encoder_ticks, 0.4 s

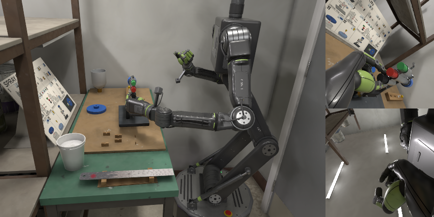R joints -24 13 -10 130 -45 57 -35, 289 -51 306, 64 30 70, -51 85 10, 5, tips 18 33 106, 18 62 108, 7 44 74, -10 40 66, -21 39 59. L joints -10 32 7 99 121 -39 2, 457 247 148, 26 -97 0, -97 -26 1, 0, tips 4 -36 125, 27 -58 126, 7 -45 69, -10 -41 62, -21 -40 56. Torso joints 454. Base. Camera 242 1243 534, 7 -91 -40, -99 -10 4
1772,2193,1932,3525,1535,2698,1646,5,18,33,106,18,62,108,7,44,74,-10,40,66,-21,39,59,1934,2412,2129,3171,3426,1601,2076,0,4,-36,125,27,-58,126,7,-45,69,-10,-41,62,-21,-40,56,454,0,0,2048

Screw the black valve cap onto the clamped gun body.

1772,2193,1933,3525,1535,2698,1646,5,18,33,106,18,62,108,7,44,74,-10,40,66,-21,39,60,1934,2411,2128,3170,3425,1601,2075,8,4,-29,125,25,-64,126,7,-45,68,-10,-41,61,-21,-40,56,454,0,0,2048
